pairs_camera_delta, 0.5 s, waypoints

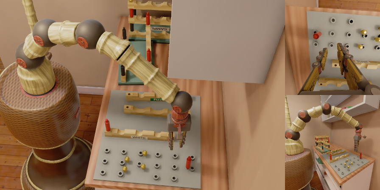R 144 206 1569, 0 65 76, -100 1 -1, 28. Base. Camera 1484, -1 -65 -76

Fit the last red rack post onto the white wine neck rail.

position x=+59 y=+33 z=-6 rotation rx=-0.3 ry=+0.5 rz=-0.4
